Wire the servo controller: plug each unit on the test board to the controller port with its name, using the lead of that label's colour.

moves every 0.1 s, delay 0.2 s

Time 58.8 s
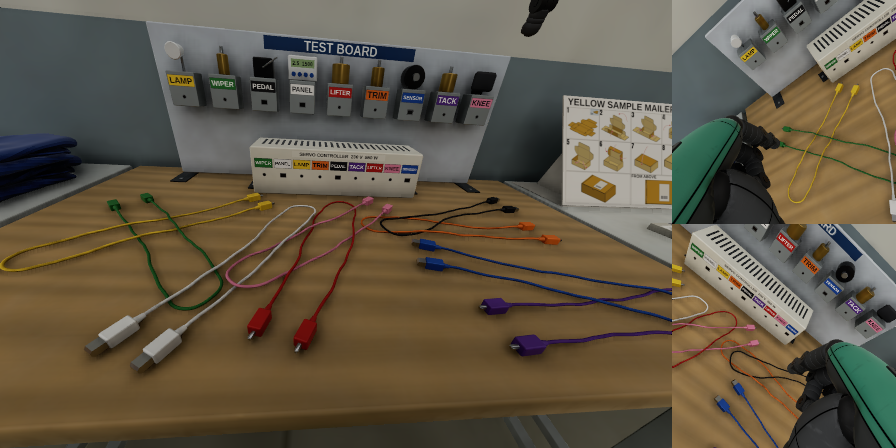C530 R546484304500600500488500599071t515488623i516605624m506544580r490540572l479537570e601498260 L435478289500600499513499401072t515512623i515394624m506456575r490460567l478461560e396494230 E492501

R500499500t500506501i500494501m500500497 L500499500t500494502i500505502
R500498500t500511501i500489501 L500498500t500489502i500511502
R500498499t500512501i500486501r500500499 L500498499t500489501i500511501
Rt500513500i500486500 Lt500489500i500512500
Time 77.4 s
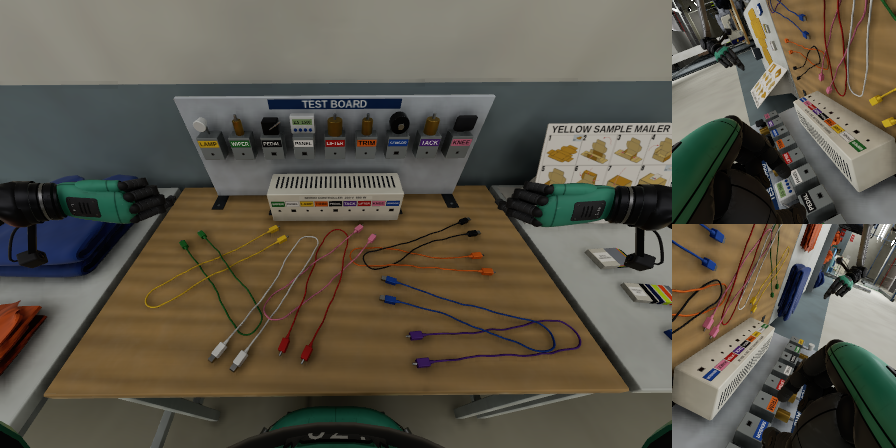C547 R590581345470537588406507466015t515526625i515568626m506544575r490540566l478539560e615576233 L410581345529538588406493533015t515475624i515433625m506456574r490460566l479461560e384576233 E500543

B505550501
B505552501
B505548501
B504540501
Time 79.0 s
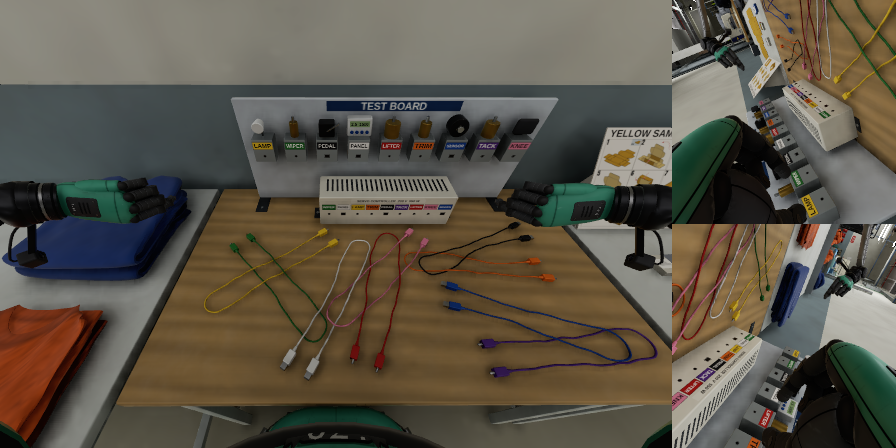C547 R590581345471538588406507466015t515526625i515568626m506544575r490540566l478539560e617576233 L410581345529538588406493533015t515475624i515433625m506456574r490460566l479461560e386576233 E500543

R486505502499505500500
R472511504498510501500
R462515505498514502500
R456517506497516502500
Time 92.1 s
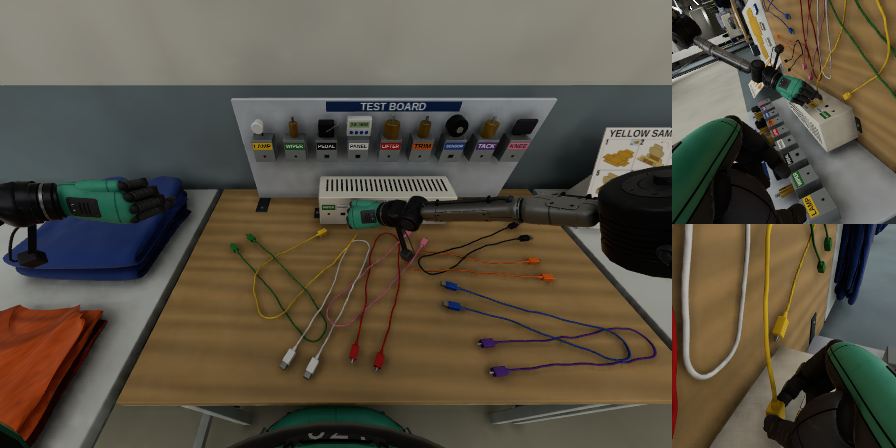C547 R517628380497562579401510489001t518536623i516561625m507545562r490543556l478542551e588546296 L410581345529538588406493533015t515475624i515433625m506456574r490460566l479461560e386577233 E500543

Rt500498500i500501500
R500499499t500498500i500501500
R499493493t500497500i500502500
R499487485i500502499
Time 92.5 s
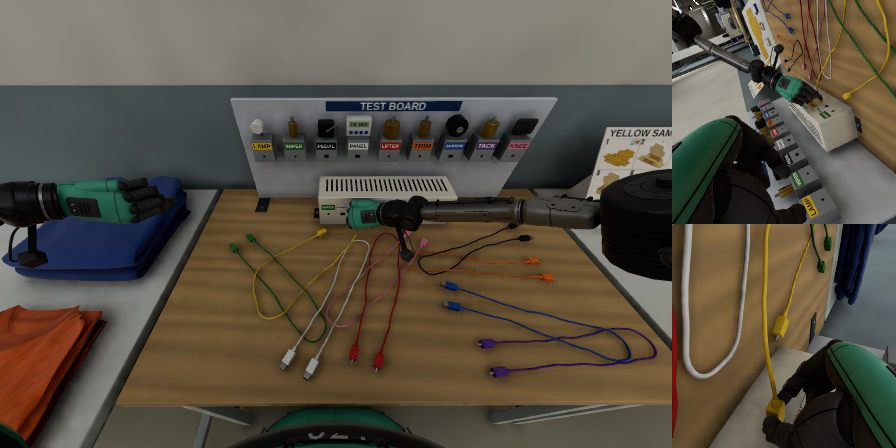C547 R517628379497562579401510489005t518534624i515564625m507545562r490543556l478542551e588547295 L410581345529538588406493533015t515475624i515433625m506456574r490460566l479461560e385577233 E500543

R500484480t500498500i500500499r500500501
R499485475501501501500t499497500i500499500m500499505r500498504l501498502
R498488466501504502500t498497501i500500501m500499506r500499504l501497503
R498491458501506502500t498497501m499500506r500498506l500498505
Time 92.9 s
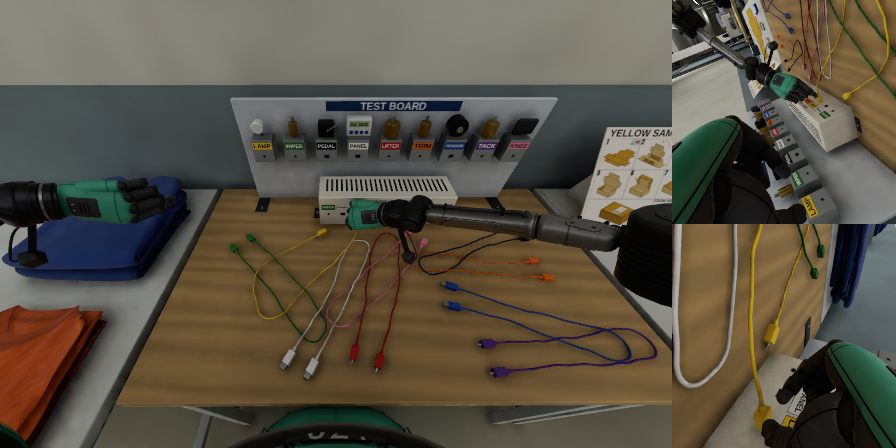C547 R516624374498562579401510489009t518531624i515565624m507545562r490543556l478542551e596554288 L410581345529538588406493534015t515475624i515433625m506456574r490460566l479461560e385576233 E500543

R499493459502506501500t498499500m499500504r500499505
R499494465502506501500m500501504r500500504
R499496480t499500500m500500502r500500502l500500502
Rm500500502r500500502
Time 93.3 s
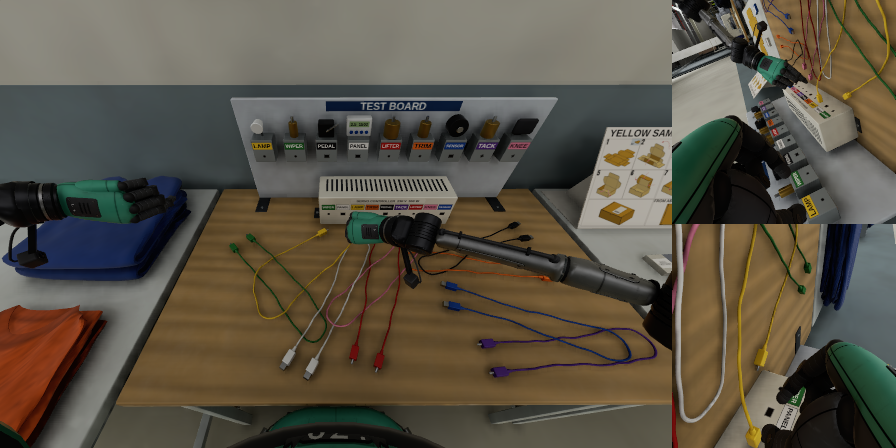C547 R516620360501561579400508495012t516528624i515566626m506544569r490541562l479539555e605565275 L410581345529538588406493534015t515475624i515433625m506456574r490460566l479461560e386576233 E500543

Rm500500502l500500502
R500501500m500500502
R499500500499501501500t500498500i500502500m500500502l501500501
R495500502498505502500l501500501
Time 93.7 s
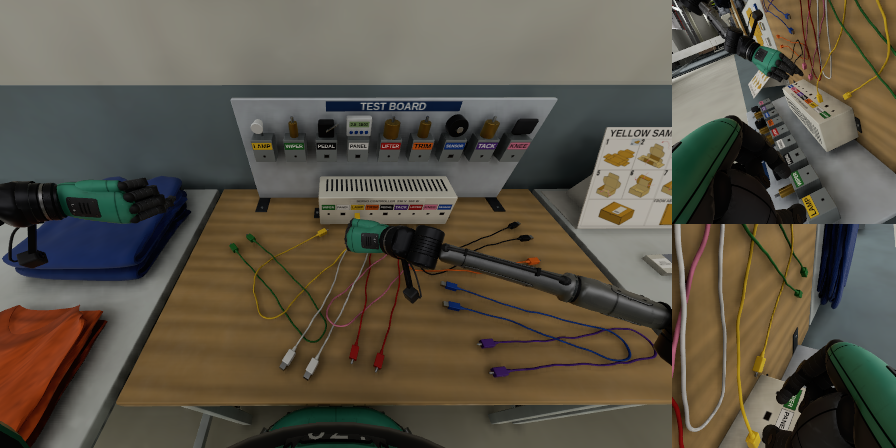C547 R516618353504560580400507499012t515528624i515566626m506544572r490541565l478539558e607568271 L410581345529538588406493533015t515475624i515433625m506456574r490460566l479461560e386577233 E500543

R489500506497509503500
R484500510495513504500
R482500512494516505500
R481500512494517505500
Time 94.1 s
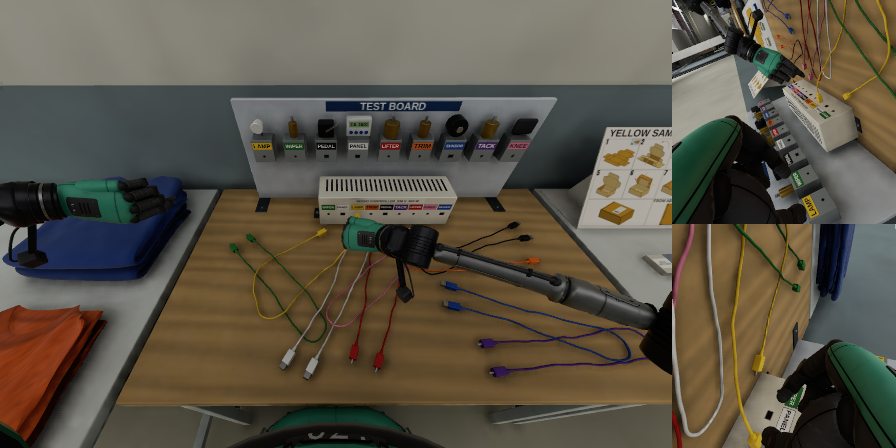C547 R514619354508562578400505506014t515526624i516567626m506544574r490541566l479539559e604571272 L410581345529538588406493533015t515475624i515433625m506456574r490460566l479461560e385577233 E500543

R481499512495517505500
R481499512495517506500
R481500512494517506500
R481499512493517505500
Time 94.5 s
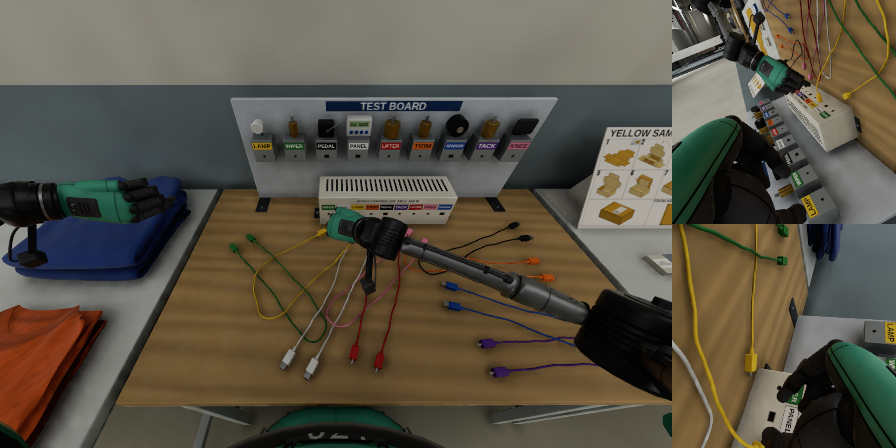C547 R506619359521570568405499530014t515526624i516567626m506544574r490541566l479539559e592579276 L410581345529538588406493533015t515475624i515433625m506456574r490460566l479461560e385576233 E500543

R481499512492516504500
R481499513492516503500
R481499514492516503500
R481499513491516503500
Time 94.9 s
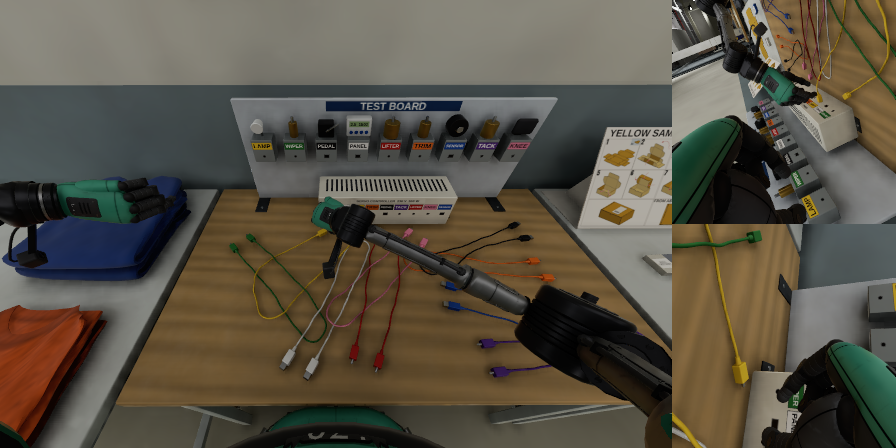C547 R499620364530579554415496553014t515526624i516567626m506544574r490541566l479539559e576583281 L410581345529538588406493533015t515475624i515433625m506456574r490460566l479461560e385576233 E500543

R482500513491516504500
R483501512491515504500
R486504511492514503500
R488510508494510502500
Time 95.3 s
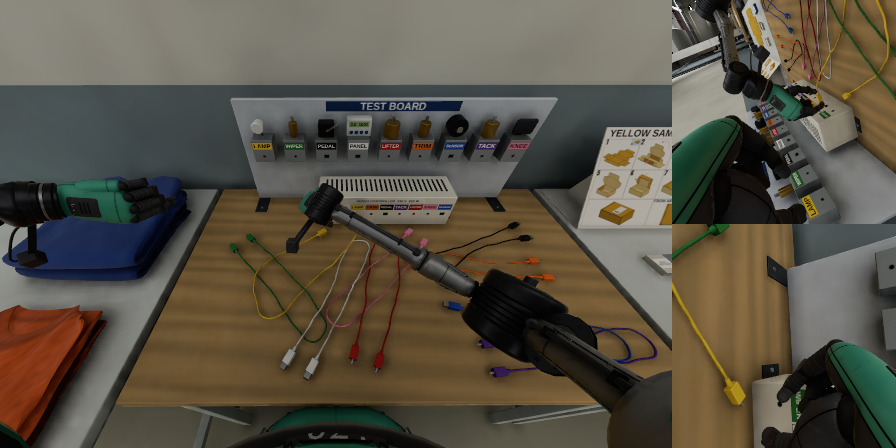C547 R491620369537587534431501573014t515526624i516567626m506544574r490541566l479539559e559582286 L410581345529538588406493533015t515475624i515433625m506456574r490460566l479461560e386576233 E500543

R491518505497506501500e483491505
R496522503e493493505
R500523501e499496503
R501515500500500501500e500498501
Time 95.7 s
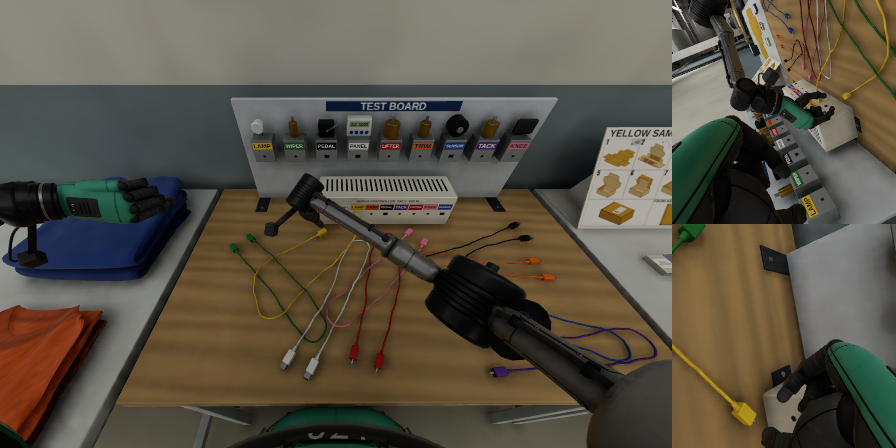C547 R486625372538590519443507582014t515526624i516567626m506544574r490541566l479539559e546577289 L410581345529538588406493533015t515475624i515433625m506456574r490460566l479461560e386576233 E500543

hold
hold
hold
R503506502500499500500e503499502
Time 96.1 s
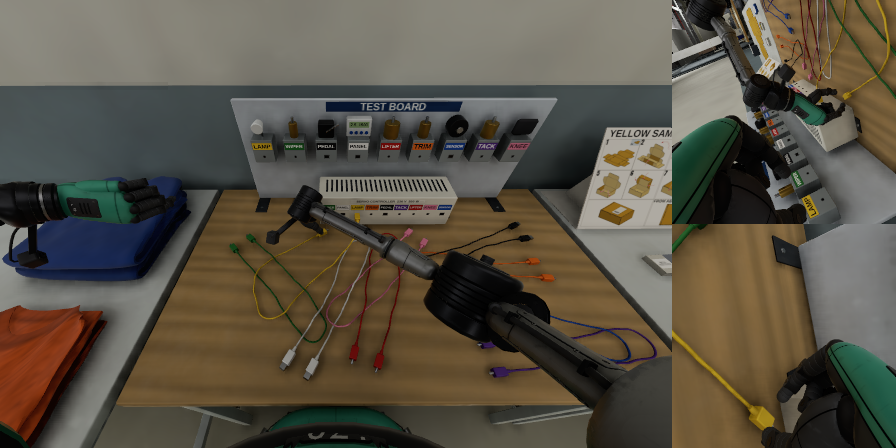C547 R485632372538591519444507582014t515526624i516567626m506544574r490541566l479539559e546576290 L410581345529538588406493533015t515475624i515433625m506456574r490460566l479461560e386577233 E500543

R505512503500497499500e505497504
R506516503e502498502
R504514503
R502509501
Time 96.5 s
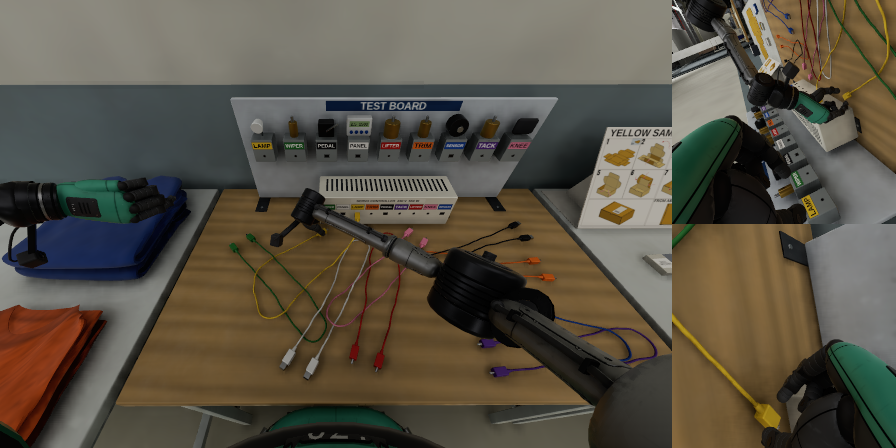C547 R487635373538590520442507581014t515526624i516567626m506544574r490541566l479539559e547575290 L410581344529538588406493533015t515475624i515433625m506456574r490460566l479461560e386576233 E500543

hold
R500500500
hold
Rt500503500i500497500
Rt500505500i500495500
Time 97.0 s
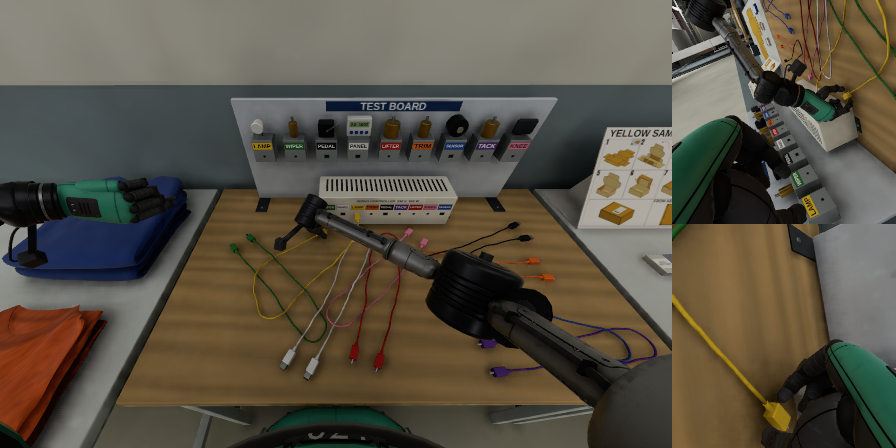C547 R488638374538590520442507581014t515526624i516567626m506544574r490541566l479539559e546575290 L410581345529538588406493533015t515475624i515433625m506456574r490460566l479461560e386576233 E500543

R500499500500500501500t500505500i500495500
Rt500504500i500495500
Rt500504499i500495499
Rt501515495i502484494m500500497r500500498l500500498
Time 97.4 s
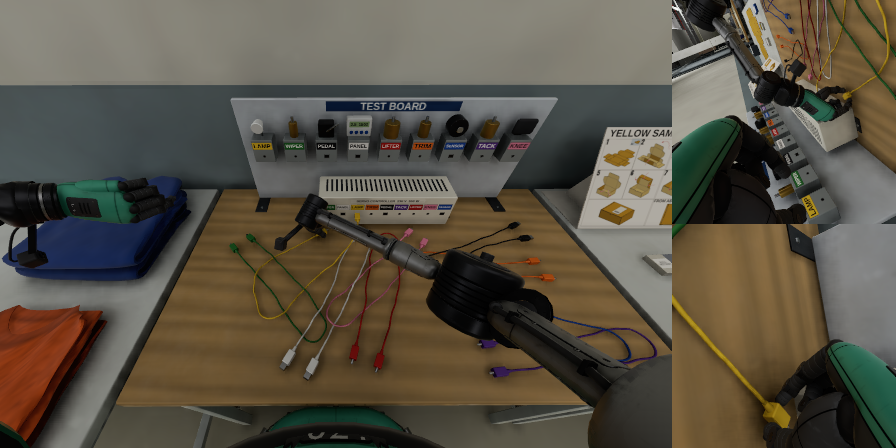C547 R488638374538591520442507581007t515531624i516563626m506544574r490541566l479539559e546576290 L410581345529538588406493533015t515475624i515433625m506456574r490460566l479461560e386576233 E500543

Rt502520493i504480492r500500497
Rm500500497l501500497
Rt502521492i503479491m500500497r500500497
Rm500500497r500500497l501501498
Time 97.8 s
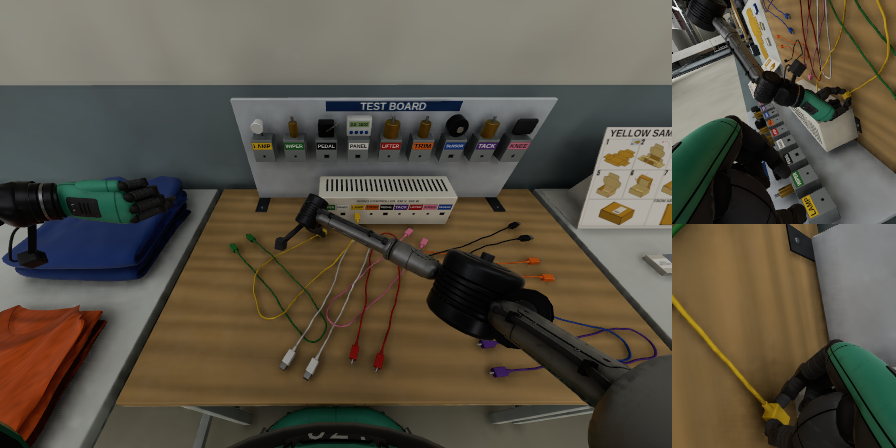C547 R488638374537591520442507581003t515534624i517559625m506544572r490541563l479539558e546576290 L410581345529538588406493533015t515475624i515433625m506456574r490460566l479461560e386577233 E500543

Rt503519493i504480492m500500497l500500498
R500494500t503518494i504482493m500500497r499500497l500500498
R500487500t502517494i503483493m500500497l500500498
R501482500t502515495i500484494m500500497r500501497l500501498
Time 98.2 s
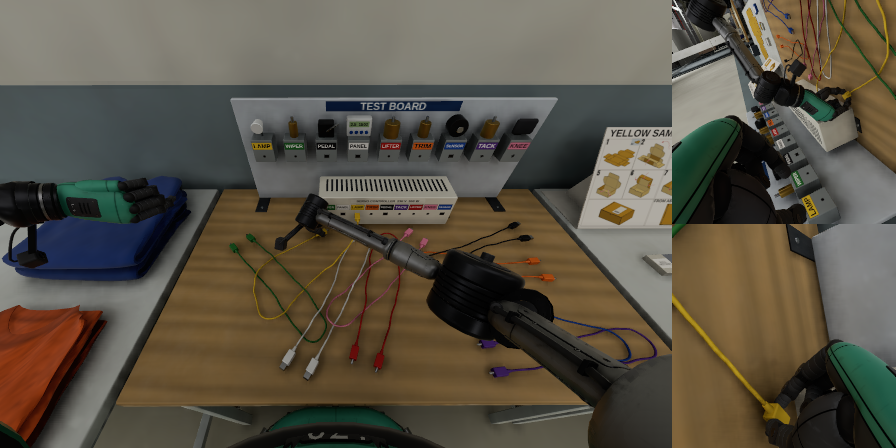C547 R488638374538591520442507581002t515534624i518559625m507544568r491540560l479540555e547576290 L410581345529538588406493533015t515475624i515433625m506456574r490460566l479461560e386577233 E500543

R501481500t503513496i500486495m500500497l500501498
R500481500t503512496i501487495r500501498
R499483499t502511497i501488496m500501498r499501499l500501499
R500490500i501489496l500501499
